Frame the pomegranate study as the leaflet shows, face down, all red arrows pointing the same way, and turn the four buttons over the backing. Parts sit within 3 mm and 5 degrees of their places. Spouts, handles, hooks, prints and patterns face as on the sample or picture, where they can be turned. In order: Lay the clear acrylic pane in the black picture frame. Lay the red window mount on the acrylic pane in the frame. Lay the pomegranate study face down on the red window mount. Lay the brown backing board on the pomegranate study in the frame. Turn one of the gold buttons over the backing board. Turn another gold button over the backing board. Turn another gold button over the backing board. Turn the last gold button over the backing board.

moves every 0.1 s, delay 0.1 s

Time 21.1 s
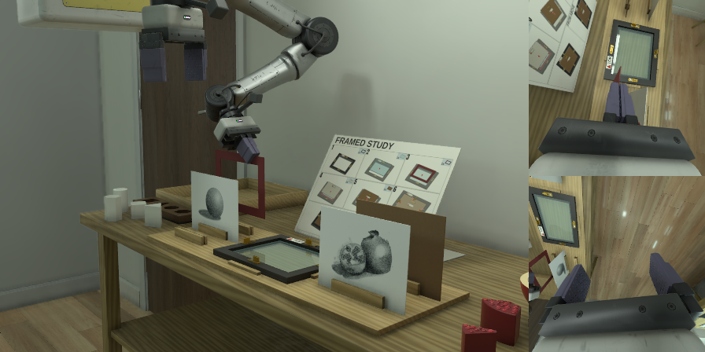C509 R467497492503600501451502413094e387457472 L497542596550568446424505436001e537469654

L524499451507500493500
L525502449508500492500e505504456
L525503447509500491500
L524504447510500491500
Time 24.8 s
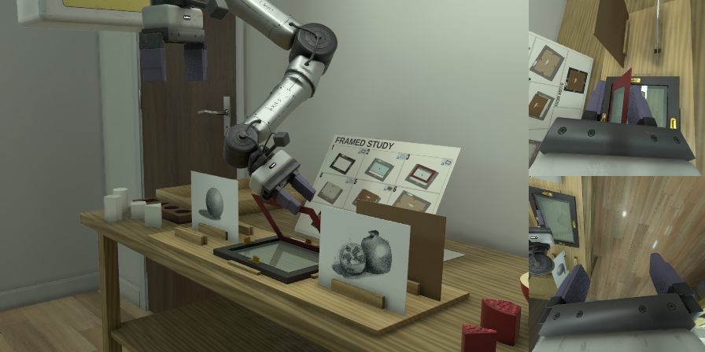C509 R467497492503600501451502413094e387457472 L523559544573559464433550445036e530480609

L498502498
L494505495
L489510492
L485515489
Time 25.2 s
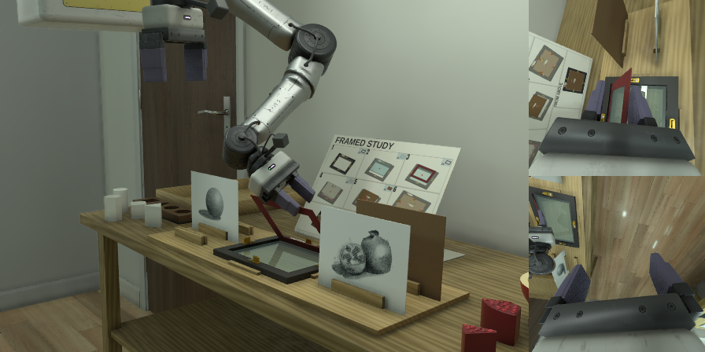C509 R467497492503600501451502413094e387457472 L522560542573559464433550445036e528482606

L484520487
L483523487
L485524489
L488524491
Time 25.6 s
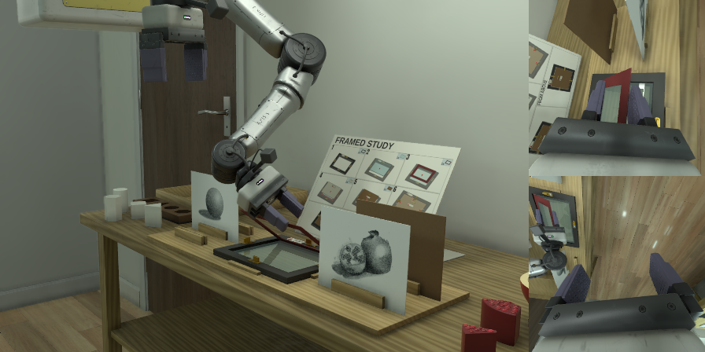C509 R467497492503600501451502413094e387457472 L515568537573559464433550445036e520489600

L491522493
L492520494
L494517496
L496513497
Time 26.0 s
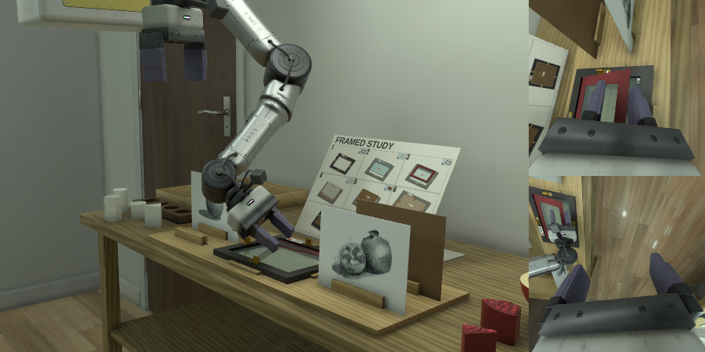C509 R467497492503600501451502413094e387457472 L512578534573559464433550445036e513494597

L496509497
L496505496
L494502496
L494501496
